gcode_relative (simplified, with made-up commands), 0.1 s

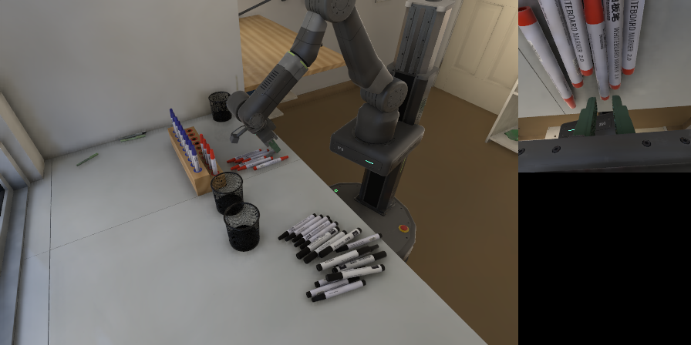R 433 -183 847, -47 15 -87, -31 -95 0, 20. Base. Camera 1084 435 1503, -51 -56 -65, -71 70 -4

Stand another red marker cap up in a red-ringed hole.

G91 G1 X-0.6 Y0.1 Z-2.2
